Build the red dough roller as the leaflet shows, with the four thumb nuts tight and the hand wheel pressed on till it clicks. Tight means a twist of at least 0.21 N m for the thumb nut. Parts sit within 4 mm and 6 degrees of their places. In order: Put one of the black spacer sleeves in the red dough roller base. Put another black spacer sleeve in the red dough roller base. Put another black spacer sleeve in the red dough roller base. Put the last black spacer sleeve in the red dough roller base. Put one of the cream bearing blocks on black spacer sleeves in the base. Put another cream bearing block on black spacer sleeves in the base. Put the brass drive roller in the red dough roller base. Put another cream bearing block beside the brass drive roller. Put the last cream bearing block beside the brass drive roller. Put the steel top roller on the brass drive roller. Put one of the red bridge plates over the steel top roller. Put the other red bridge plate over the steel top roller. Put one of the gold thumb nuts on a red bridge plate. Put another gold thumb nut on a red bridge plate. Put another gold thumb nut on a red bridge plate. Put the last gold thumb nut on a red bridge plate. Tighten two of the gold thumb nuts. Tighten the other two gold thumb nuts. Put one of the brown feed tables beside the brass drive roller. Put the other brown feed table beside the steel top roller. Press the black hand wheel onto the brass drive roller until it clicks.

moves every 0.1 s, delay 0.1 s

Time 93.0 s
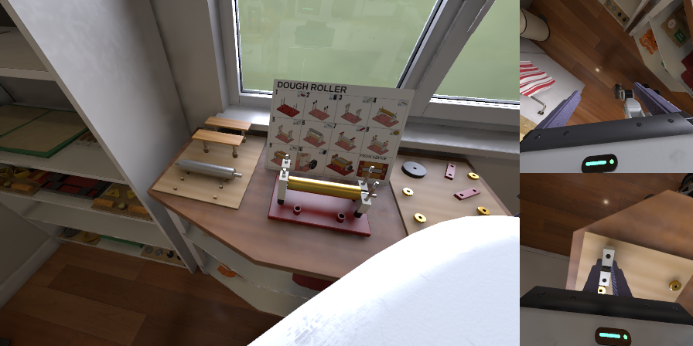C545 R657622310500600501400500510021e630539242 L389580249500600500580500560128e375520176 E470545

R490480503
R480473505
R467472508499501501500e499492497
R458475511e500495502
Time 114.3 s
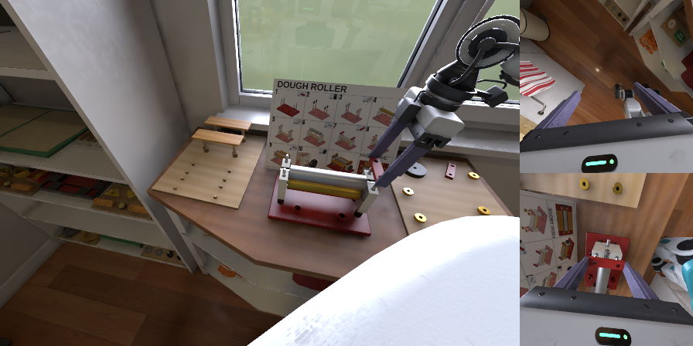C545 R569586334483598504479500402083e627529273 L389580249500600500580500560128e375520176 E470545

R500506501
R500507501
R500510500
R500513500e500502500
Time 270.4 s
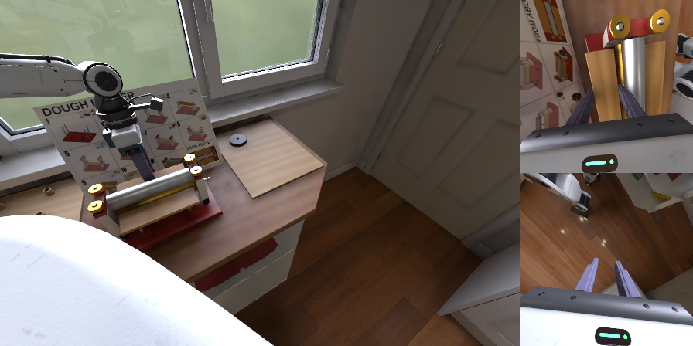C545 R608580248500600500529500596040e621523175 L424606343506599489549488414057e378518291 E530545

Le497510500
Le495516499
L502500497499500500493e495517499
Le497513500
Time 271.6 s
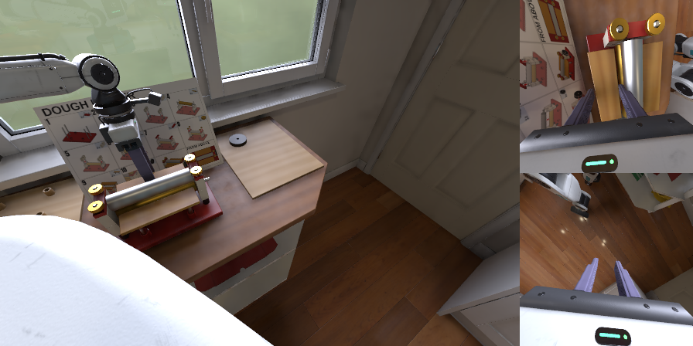C545 R608580248500600500529500596040e621523175 L424600344506599489549488414059e376525290 E530545

L523468519503492496500
L527478523505488495500
L528488522507486494500
L527493521508485493500
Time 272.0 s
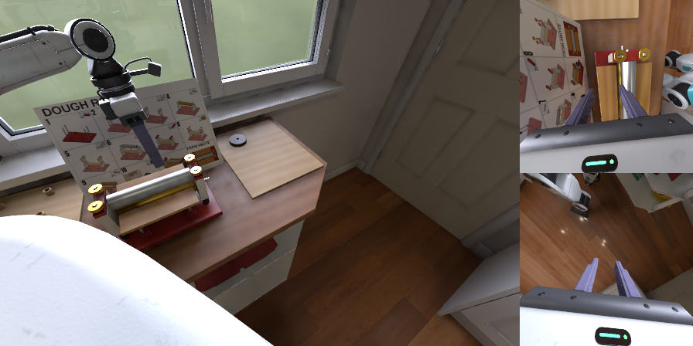C545 R608580248500600500529500596040e621523175 L432589351512599494558489419059e378534296 E530545

L526493520508484493500
L526494520508484494500
L525495521509484495500
L524495521509484495500e507512509
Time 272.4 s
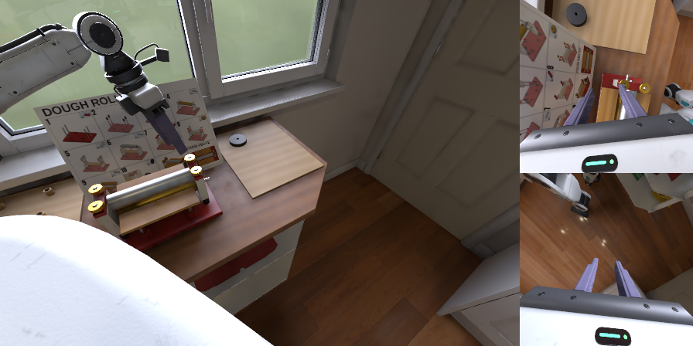C545 R608580248500600500529500596040e621523175 L443586360521597510575491434059e380541300 E530545

L524495520509484496500e509512511
L524495520509485497500e512516513
L523496521510485497500e515519514
L522498521510484497500
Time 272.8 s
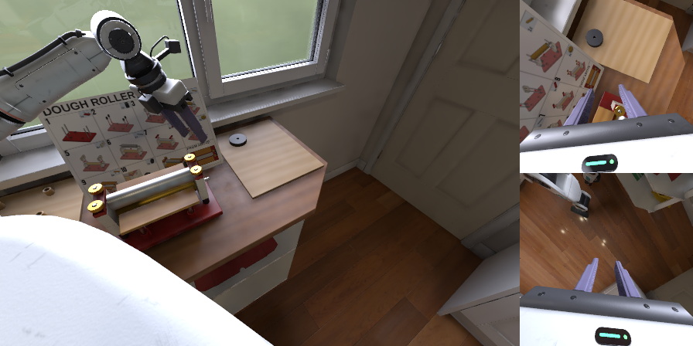C545 R608580248500600500529500596040e621523175 L454584368522594528588494453059e385547305 E530545

L521499521510484498500
L520501521510484499500
L519503522509484499500
L518505522510485499500
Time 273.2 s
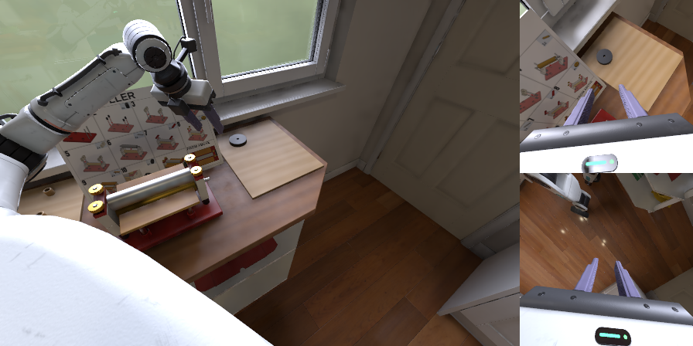C545 R608580248500600500529500596040e621523175 L463584378515588546597497475059e394556312 E530545

L516507522510485500500
L514509522510484501500
L512512522510484501500
L510517523510485502500
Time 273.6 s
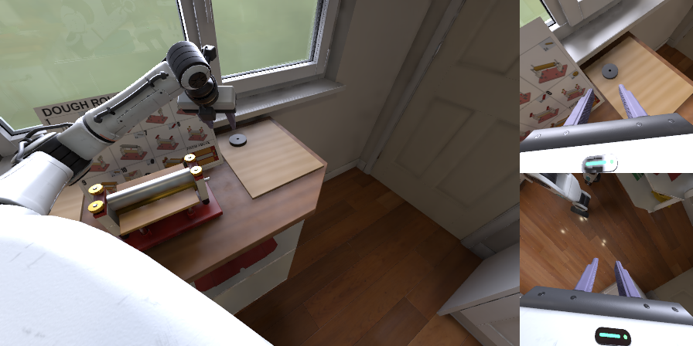C545 R608580248500600500529500596040e621523175 L471587389500579562600499502059e410565319 E530545

L508523524509486502500
L508532527506490502500
L507539530504494501500
L506542529
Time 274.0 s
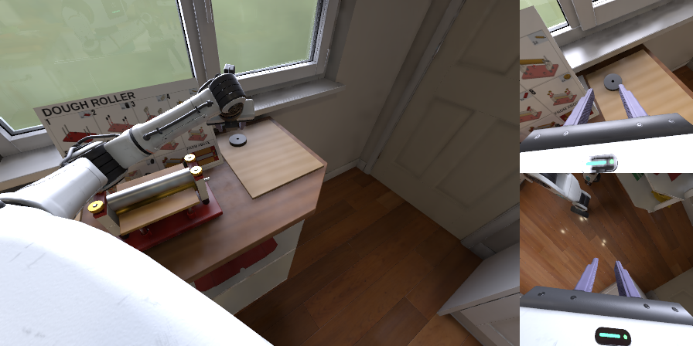C545 R608580248500600500529500596040e621523175 L475599400486572568598500520059e421572321 E530545

L505540526
L504532521
L503524515
L501513508
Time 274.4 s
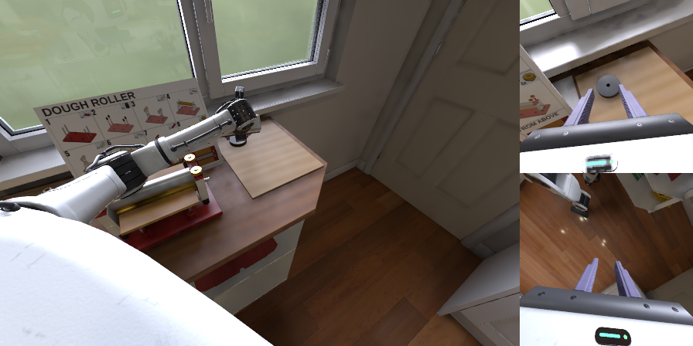C545 R608580248500600500529500596040e621523175 L477613410485571569598500522059e426576321 E530545

L499505503
hold
hold
L500500500
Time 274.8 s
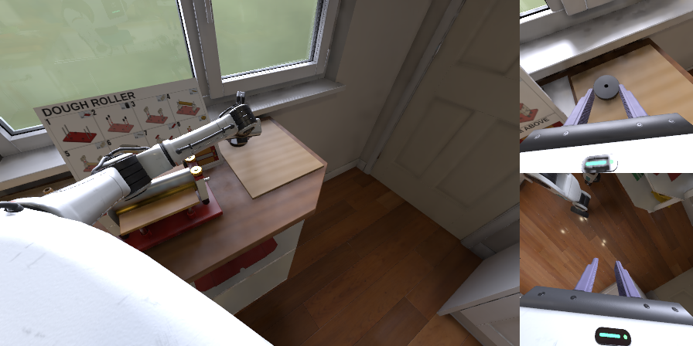C545 R608580248500600500529500596040e621523175 L478617412485571569598500521059e428577321 E530545

Le497491505
Le494483508
Le493479509
Le494479508
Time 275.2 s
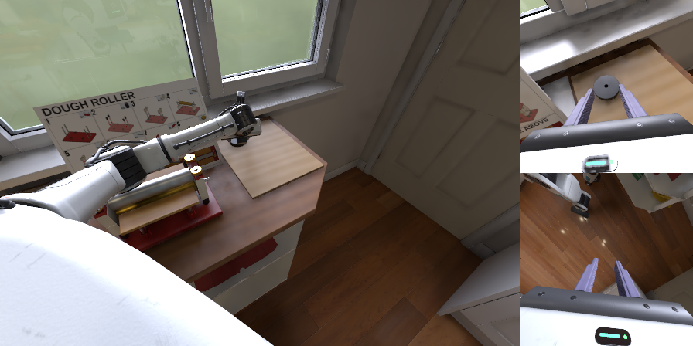C545 R608580248500600500529500596040e621523175 L478616412485570569598500521059e425571323 E530545

Le496479508
Le497479507
Le497480506
Le499481506
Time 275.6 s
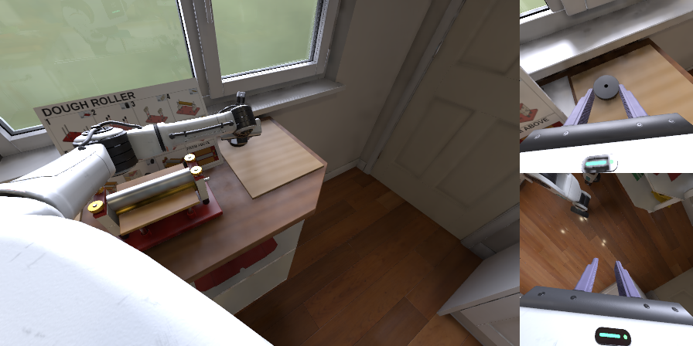C545 R608580248500600500529500596040e621523175 L478617412485570569598500521059e424564325 E530545

Le500480506
Le501478506
Le502481505
hold
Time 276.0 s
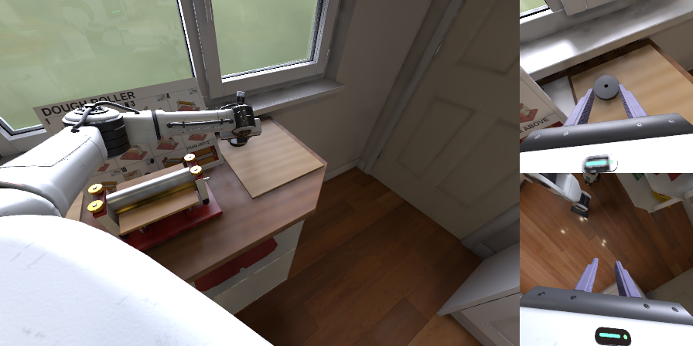C545 R608580248500600500529500596040e621523175 L478616412485570570598500521059e424555328 E530545

hold
hold
L500500500500500500529
hold
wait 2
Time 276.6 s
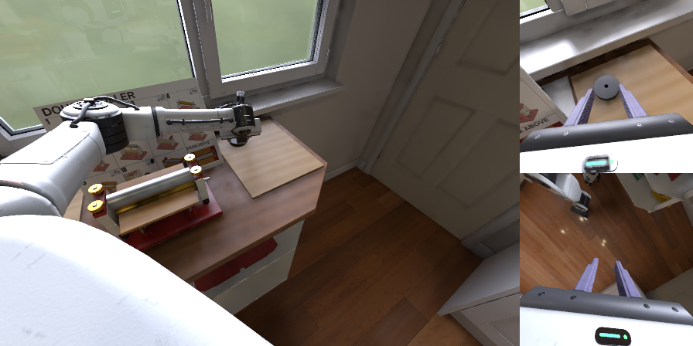C545 R608580248500600500529500596040e621523175 L478616412485571569598500521067e424552328 E530545

hold
hold
L499504504
L497511512
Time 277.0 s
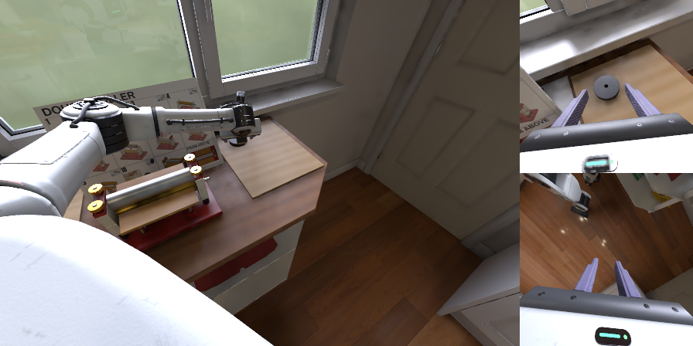C545 R608580248500600500529500596040e621523175 L478616412485571569598500521088e424553329 E530545

L497514516
L498513514
L498509509500500500500
L499504504
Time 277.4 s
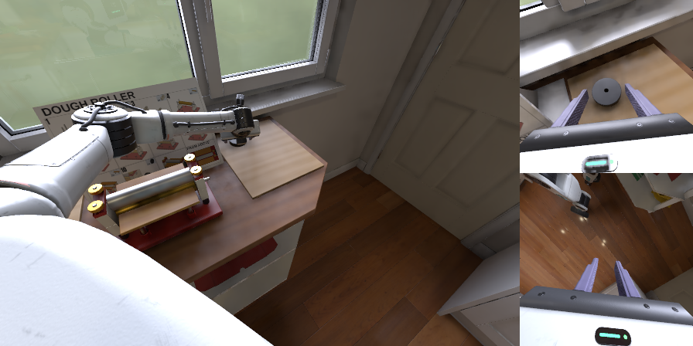C545 R608580248500600500529500596040e621523175 L476622418485571569598500521088e427555329 E530545

L500501501
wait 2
L500500500500500500460
L500500500500500500460
L500500500500500500460
hold
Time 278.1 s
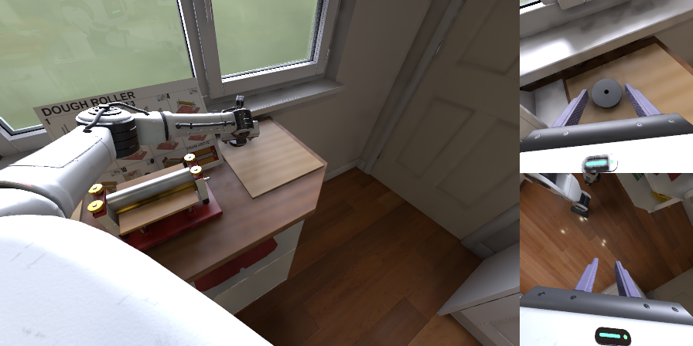C545 R608580248500600500529500596040e621523175 L476623419485571569598500521088e428555329 E530545

hold
L500500500500500500460
L500500500500500500490
L500500500500500500490
L501494496499501500490
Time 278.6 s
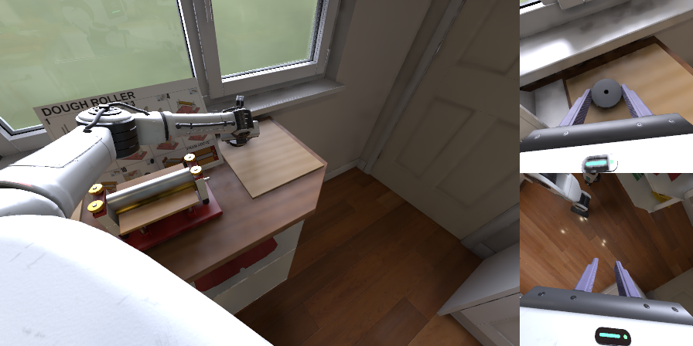C545 R608580248500600500529500596040e621523175 L476623419485571569598500521071e428555329 E530545

L503485490497503499500e490489500
L504480485493505499500e486484499
L504483481488509499500
L505488479486511498500
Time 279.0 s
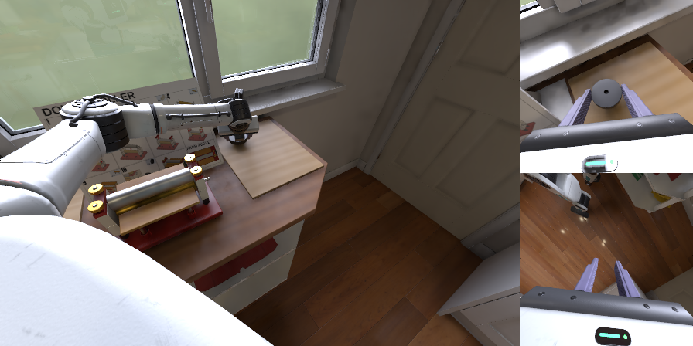C545 R608580248500600500529500596040e621523175 L478617414490576564599500515071e424552329 E530545

L504492480485512499500
L503493481484512500500
L502494480484512500500
L502494478483513501500
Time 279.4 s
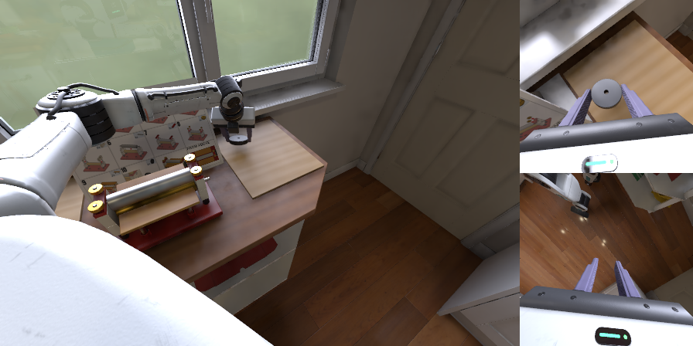C545 R608580248500600500529500596040e621523175 L479613404502590543600500494071e419546328 E530545

L501494476481515502500
L501494472480517504500
L500495469478518506500
L498496467477518508500
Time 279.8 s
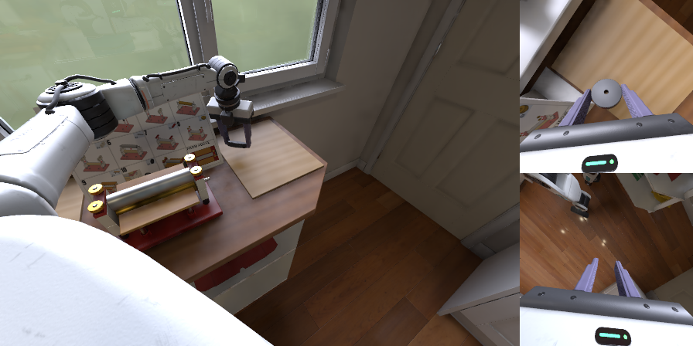C545 R608580248500600500529500596040e621523175 L479611391504599513595500469071e424544329 E530545

L496496467478519510500
L495497467479519511500
L493498468480518512500
L493499471482517513500
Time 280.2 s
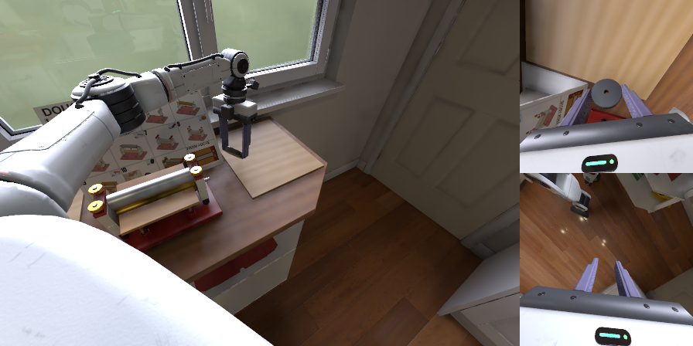C545 R608580248500600500529500596040e621523175 L477609377488597481583500444071e437543332 E530545

L493499474484516513500
L493499477486515513500
L493499479488514513500e526498498
L493500481490513512500e523491499
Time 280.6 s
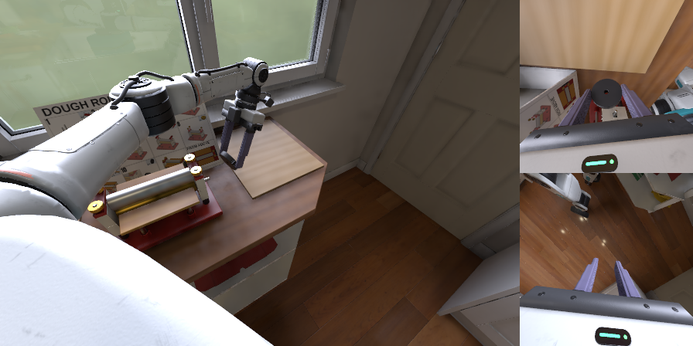C545 R608580248500600500529500596040e621523175 L474609366463587467567500426071e450544332 E530545

L493499483491512512500e522490498
Re500501499 L494499481492511511500e518490498
L494500477493510511500e510489499
Re500499500 L491500477494507508500e499490500
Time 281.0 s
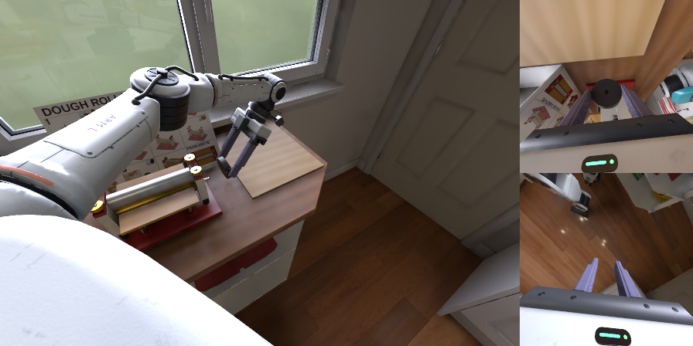C545 R608581248500600500529500596040e621523175 L471609358443574465553501415071e457539331 E530545

L487500481496504504500
L488500488
hold
hold
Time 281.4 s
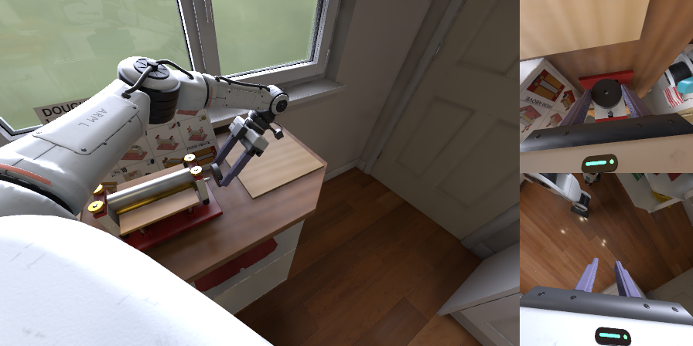C545 R608580248500600500529500596040e621523175 L467609352439571465550500413071e452537332 E530545

L500500500500500501500
hold
L498500498
L494500495500500499500
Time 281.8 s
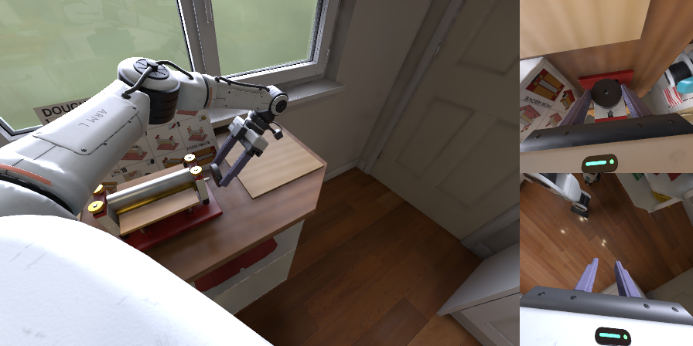C545 R608580248500600500529500596040e621523175 L467609352439571465550500413071e453537332 E530545

L492500494
L492500495
L493500496
L493499496
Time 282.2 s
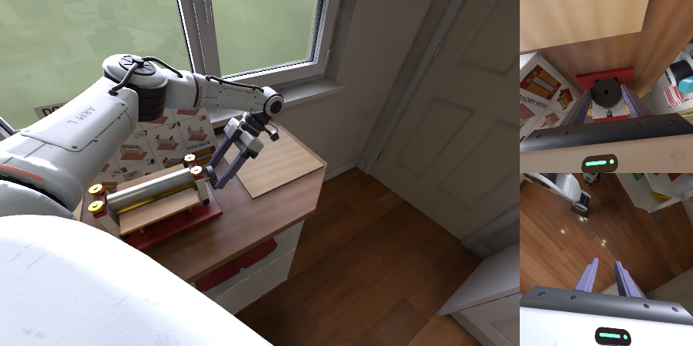C545 R608580248500600500529500596040e621523175 L463609350439571465550500413071e446536332 E530545

L492499496
L492499495
L493499495
L493499496
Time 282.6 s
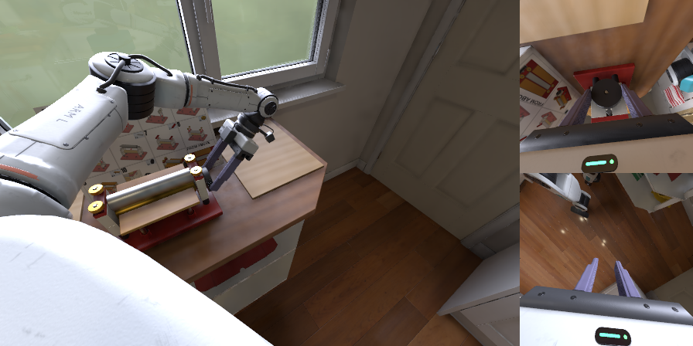C545 R608581248500600500529500596040e621523174 L460609348440572465550500413071e442535332 E530545

L491500495
L489500494
L487499493
R498499500 L485500492
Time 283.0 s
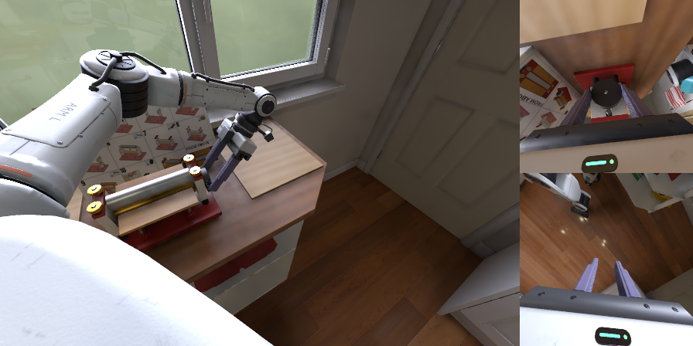C545 R608581248500600500529500596040e621523174 L460609347441574466549500413071e439534331 E530545

L485500492
hold
hold
L489499494
R499498497 L494499497e508500500
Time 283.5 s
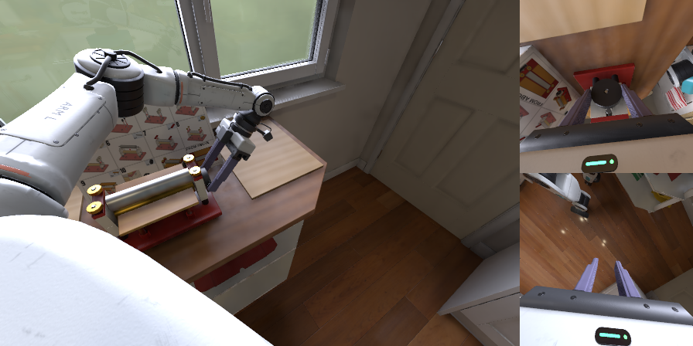C545 R608581248500600500529500596040e621522174 L459609347442574467550500413071e438534331 E530545

L497500498
R499499499 L500499499
L502499501
L503499502
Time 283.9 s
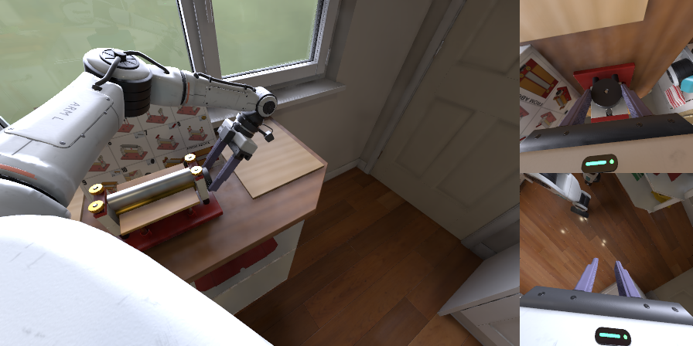C545 R608580248500600500529500596040e621523175 L460609348440572465550500413071e442534332 E530545

R501501499 L504499501
hold
hold
R500500501 L503499501
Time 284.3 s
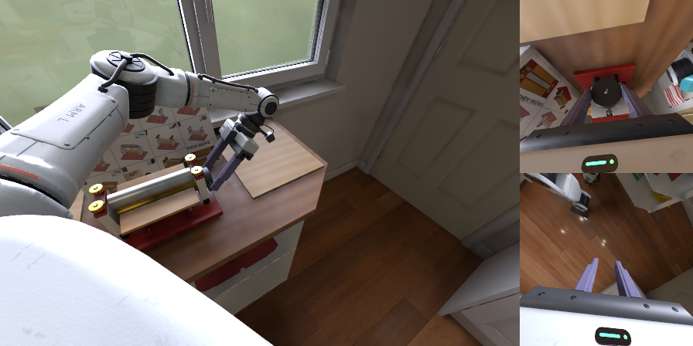C545 R608580248500600500529500596040e621523174 L461609348439571465550500413071e444535332 E530545

hold
L503500501500500500513
hold
hold
hold
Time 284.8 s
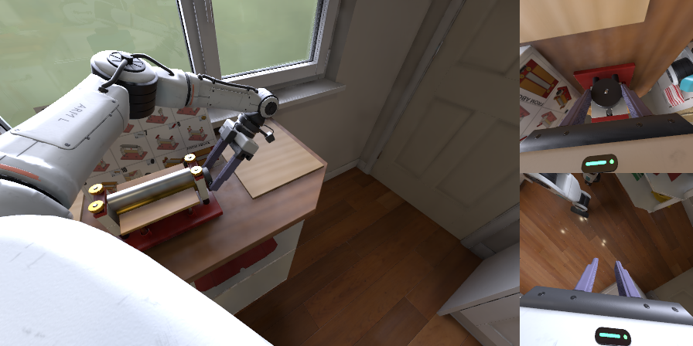C545 R608580248500600500529500596040e621523175 L461609348439571465550500413079e444535332 E530545

hold
L500500500
L501498501
L509489506
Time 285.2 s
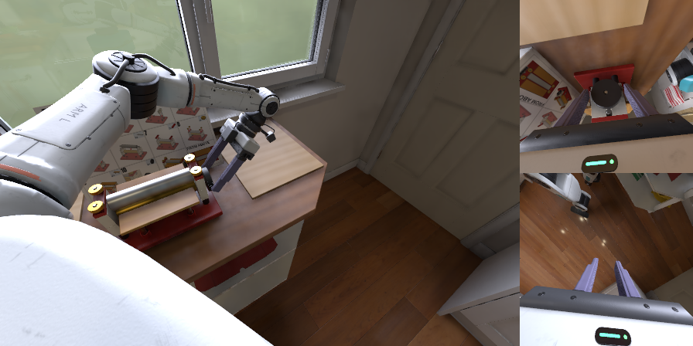C545 R608580248500600500529500596040e621523175 L461609349439571465550500413084e445535332 E530545

L517479509e520488498
L519473501e519480497
L515472489e509474496
L504479475e491476497
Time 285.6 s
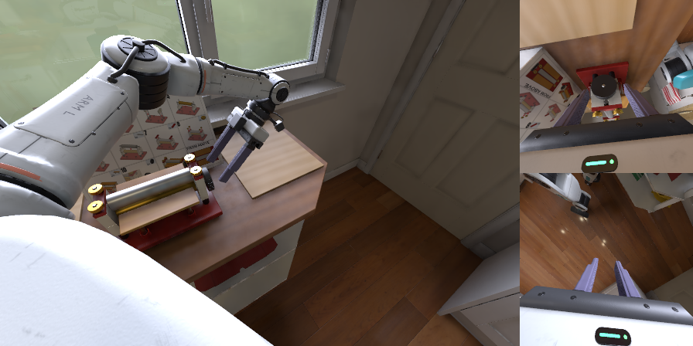C545 R608580248500600500529500596040e621523175 L468598348439571465550500413084e451527331 E530545

L495489465e477483498
L491495467e478490499
L493497476
L497498487
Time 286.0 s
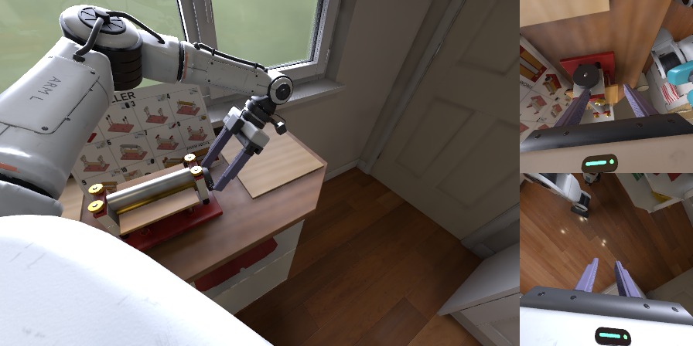C545 R608580248500600500529500596040e621523175 L466595336439571466549500413084e443521330 E530545

L499499495
hold
hold
L509488503
L519475507e520486496
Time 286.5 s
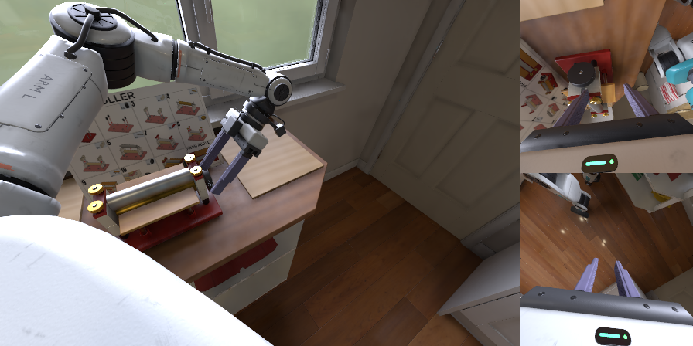C545 R608580248500600500529500596040e621523175 L466594334439571465549500413084e442521330 E530545

L525468510e532474491
L526466510e537469486
L522471508e534474485
L516479506e528481486
